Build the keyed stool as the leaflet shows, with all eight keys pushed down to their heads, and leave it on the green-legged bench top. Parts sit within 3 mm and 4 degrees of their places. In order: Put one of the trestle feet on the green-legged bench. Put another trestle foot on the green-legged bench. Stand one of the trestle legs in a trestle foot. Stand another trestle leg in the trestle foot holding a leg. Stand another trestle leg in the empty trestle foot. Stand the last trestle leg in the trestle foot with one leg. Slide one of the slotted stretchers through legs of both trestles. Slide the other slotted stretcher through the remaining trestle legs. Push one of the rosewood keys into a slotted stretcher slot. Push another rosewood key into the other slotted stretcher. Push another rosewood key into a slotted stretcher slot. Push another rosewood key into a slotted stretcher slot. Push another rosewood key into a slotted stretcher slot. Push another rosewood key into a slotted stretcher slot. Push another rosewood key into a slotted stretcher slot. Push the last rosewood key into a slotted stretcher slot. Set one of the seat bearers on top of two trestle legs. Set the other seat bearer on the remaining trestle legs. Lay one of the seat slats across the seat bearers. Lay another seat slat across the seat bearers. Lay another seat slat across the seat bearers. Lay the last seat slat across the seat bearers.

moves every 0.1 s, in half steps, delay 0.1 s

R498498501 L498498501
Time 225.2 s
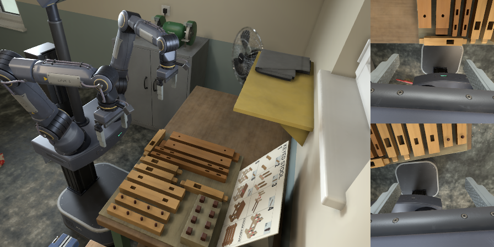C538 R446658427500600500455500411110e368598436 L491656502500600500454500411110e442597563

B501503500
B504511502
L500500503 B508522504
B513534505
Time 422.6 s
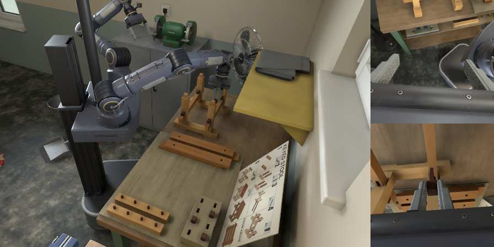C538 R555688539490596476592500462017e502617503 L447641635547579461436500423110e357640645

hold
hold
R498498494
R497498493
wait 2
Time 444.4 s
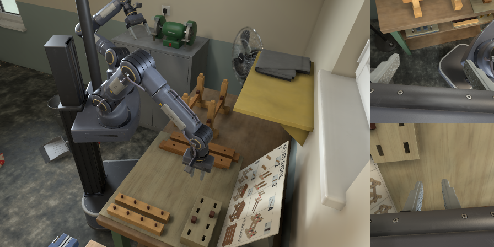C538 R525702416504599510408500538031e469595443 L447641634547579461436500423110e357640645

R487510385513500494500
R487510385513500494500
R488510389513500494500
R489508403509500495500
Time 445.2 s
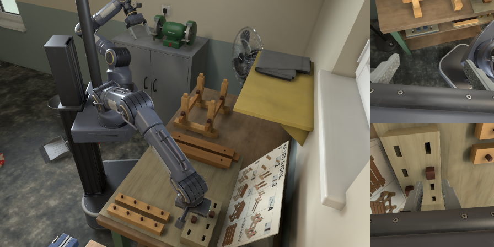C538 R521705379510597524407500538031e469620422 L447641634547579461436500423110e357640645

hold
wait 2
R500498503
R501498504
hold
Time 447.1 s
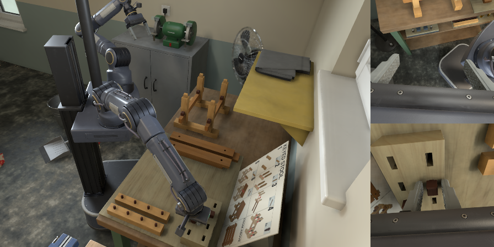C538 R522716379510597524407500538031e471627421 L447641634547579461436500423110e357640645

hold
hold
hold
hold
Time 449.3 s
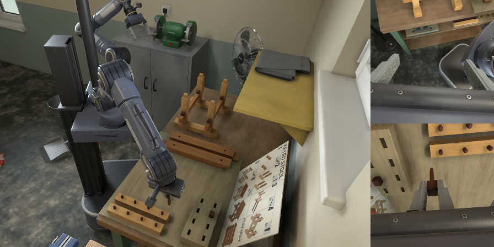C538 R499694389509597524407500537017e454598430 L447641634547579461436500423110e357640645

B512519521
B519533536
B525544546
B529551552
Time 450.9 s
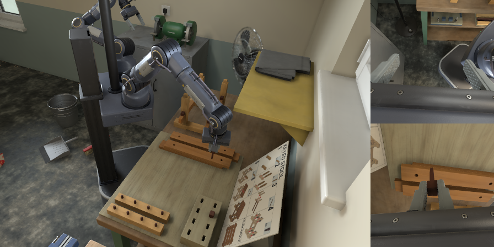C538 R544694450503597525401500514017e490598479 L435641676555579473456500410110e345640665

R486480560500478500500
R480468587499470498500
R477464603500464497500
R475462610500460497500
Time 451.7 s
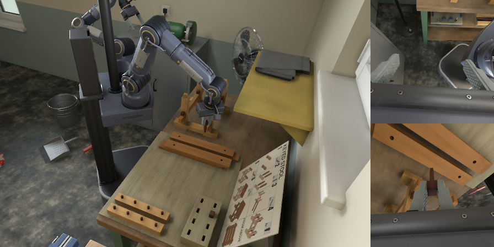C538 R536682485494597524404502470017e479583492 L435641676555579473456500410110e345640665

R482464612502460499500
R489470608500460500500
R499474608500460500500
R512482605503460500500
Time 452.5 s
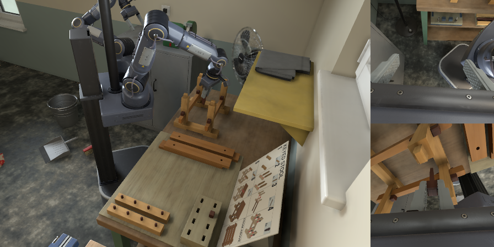C538 R538673529483597518435503424017e480580499 L435641676555579473456500410110e345640665

R541498603503460500500
R540498604503460500500
R538496602502460499500
R539498600502460499500
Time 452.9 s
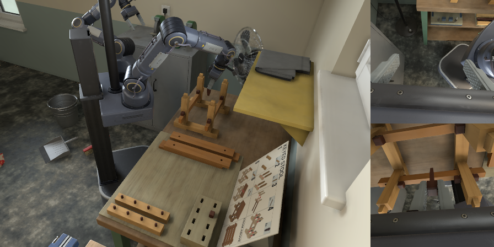C538 R547673553477596513463504407017e499588506 L435641676555579473456500410110e345640665

R541498603503460500500
R540498601503460500500
R539498600502460499500
R538498602502460499500
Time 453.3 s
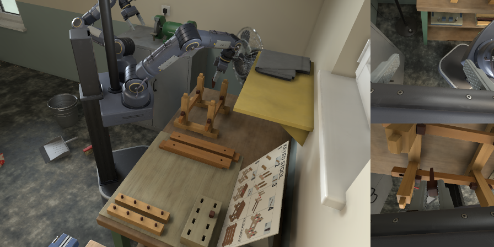C538 R555672572474596508488505401017e511595516 L435641676555579473456500410110e345640665

R540498601503460500500
R539498594503460500500
R538500590502460499500
R533504571500460497500
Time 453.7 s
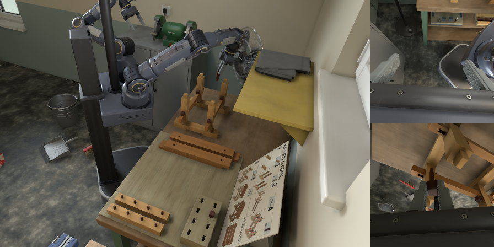C538 R563672592472596501517506402017e521607536 L435641676555579473456500410110e345640665

R529508556500460497500
R525514531500460497500
R522520511500460497500
R519522495499460498500
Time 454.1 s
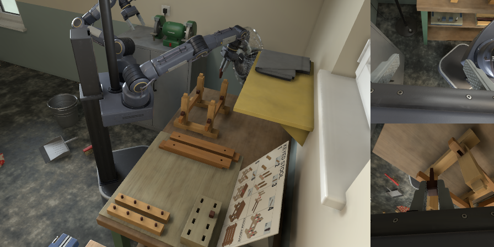C538 R569674603474596494544506410017e524620555 L435641676555579473456500410110e345640665

R517526486498460497500
R515526483498460497500
R515526480498460497500
R515526480498460497500
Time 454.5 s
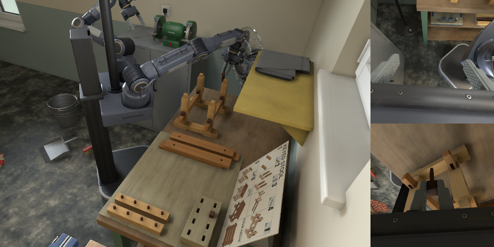C538 R573680601478597485568504427017e524625560 L435641676555579473456500410110e345640665

R516526482499460496500
R516526482499460496500
R516524482498462497500
R513522484499468498500
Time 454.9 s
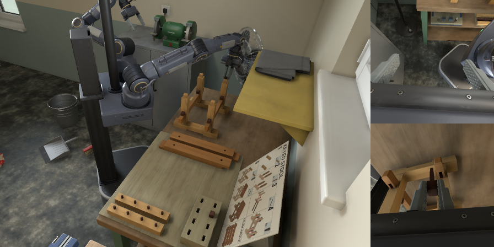C538 R576685597486597479586501449017e525626559 L435641676555579473456500410110e345640665

R508516488499476498500
R504508492499486498500
hold
hold
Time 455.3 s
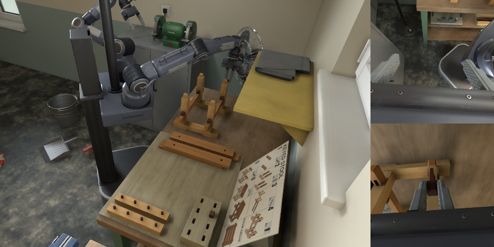C538 R578689596490597476593500462017e525626558 L435641676555579473456500410110e345640665

R499498498
R498498494e504502492
R492500481
R486502463
R481506454
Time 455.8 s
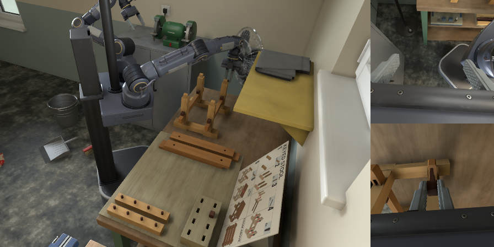C538 R577689593490596476593500462017e526623553 L435641676555579473456500410110e345640665

R482512458
R489520473
R495526491
R498528497
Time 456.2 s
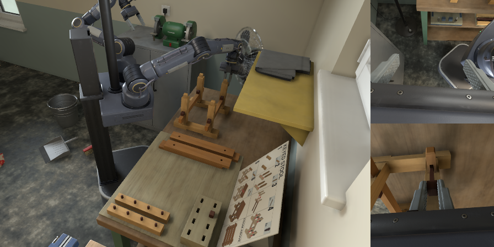C538 R575691587490597476593500462017e526619547 L435641676555579473456500410110e345640665

R498528497
R498528494
R499528496
R499528496
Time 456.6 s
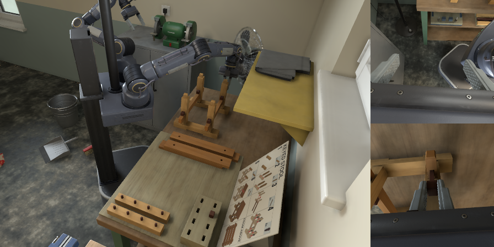C538 R575698587490597476593500462017e527621547 L435641676555579473456500410110e345640665

R499528496
R498526497
R498522497502500499500
R499514498
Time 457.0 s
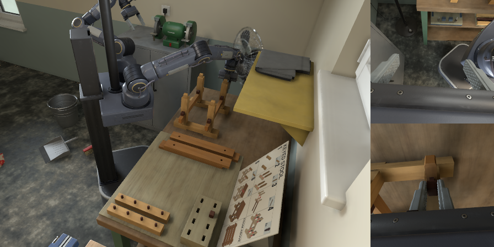C538 R575703586490596476592500462017e528624547 L435641676555579473456500410110e345640665

hold
hold
hold
R499504498500500500511
hold
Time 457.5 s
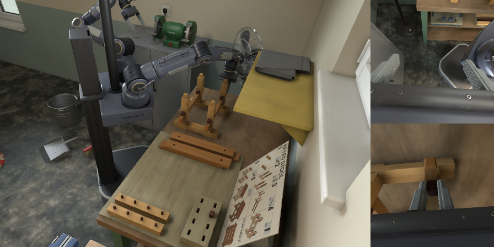C538 R574705586490597476592500462017e528624547 L435641676555579473456500410110e345640665

hold
hold
hold
hold
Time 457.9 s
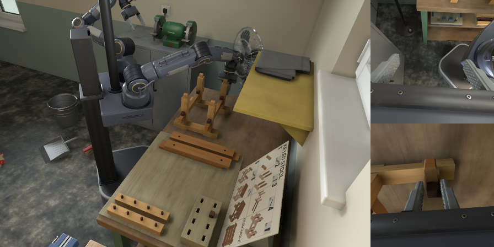C538 R575706586490597476592500462028e528625547 L435641676555579473456500410110e345640665

R501488504
R506474513
R508464519
R508464519
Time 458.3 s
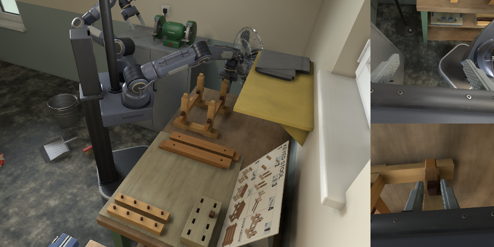C538 R576701589490597476592500462028e528625550 L435641676555579473456500410110e345640665

R506472513
R501484504
hold
hold
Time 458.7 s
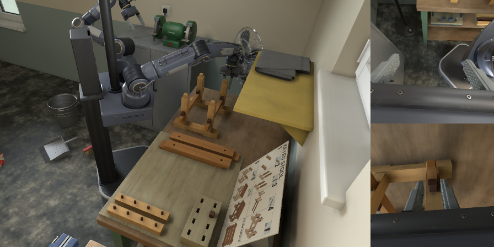C538 R576698591490597476592500462028e527625552 L435641676555579473456500410110e345640665

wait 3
R499500496
hold
hold
R499498496
hold
R498494497500500500503
R495468494
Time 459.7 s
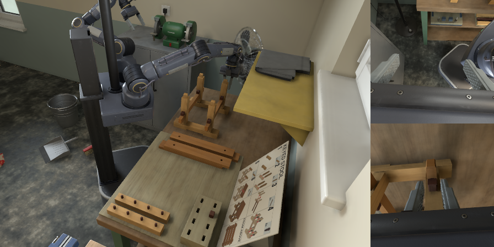C538 R576698590490597476592500462028e527624551 L435641676555579473456500410110e345640665

R494434489
R489404483e486456476
R482394474e482446468
R470402450
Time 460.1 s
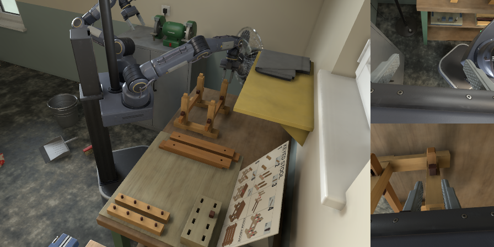C538 R574681588491597476592500462031e524615547 L435641676555579473456500410110e345640665

R457422430
R446456413
R437482402
R434502399
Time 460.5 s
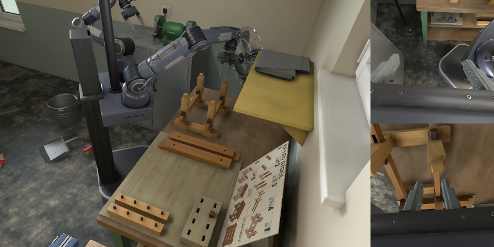C538 R566670574491597476592499462031e519603535 L435641676555579473456500410110e345640665

R435506396
R435508396
R433508397
R433508397
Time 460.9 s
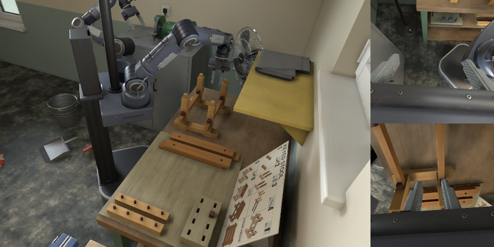C538 R551672551491597476592499462031e504589513 L435641676555579473456500410110e345640665

R435508396
R436508398
R438510401
R443512397
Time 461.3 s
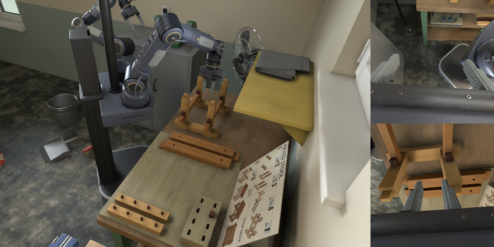C538 R538674530491597476593500462031e488582503 L435641676555579473456500410110e345640665

R450514389
R464516385
R480520385
R496522386
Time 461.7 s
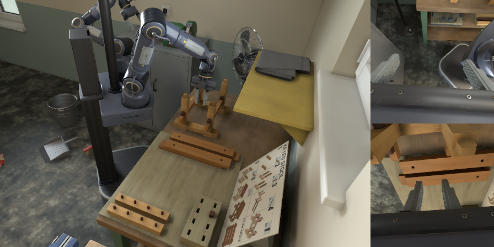C538 R530678507490597476592500462031e475578499 L435641676555579473456500410110e345640665

R504524384
R510526384
R512528383
R512528383e517520473
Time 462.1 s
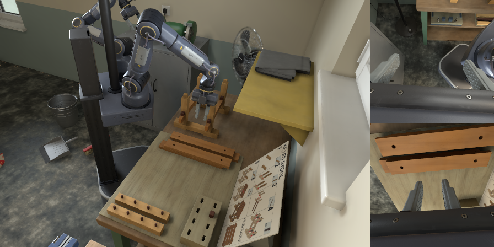C538 R531682487490597476592500462031e474578497 L435641676555579473456500410110e345640665

R513526382
R513526385
R514526383
R512528383
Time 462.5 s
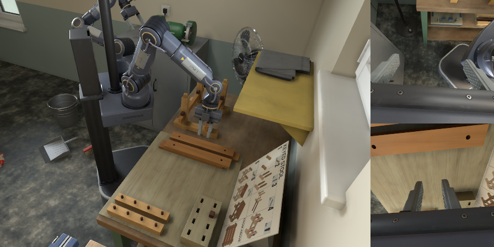C538 R534689460490597476592500462031e480584490 L435641676555579473456500410110e345640665

R513528385
R513526388
R513526385
R513526385
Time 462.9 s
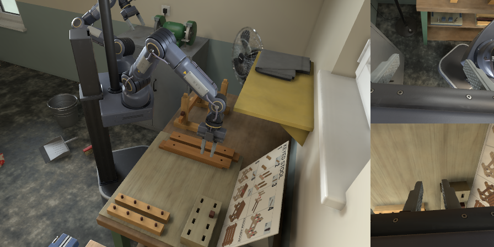C538 R537694437490597476592500462031e486593481 L435641676555579473456500410110e345640665

R513528385
R513528385
R513526385
R513526388
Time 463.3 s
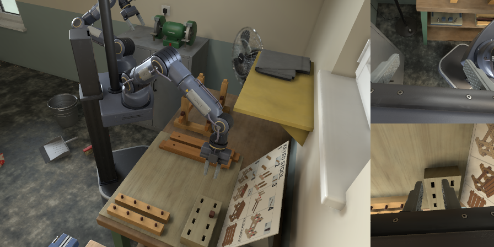C538 R539700416490597476592500462031e490603473 L435641676555579473456500410110e345640665

R512526390
R509522408
R508514433
R505506465
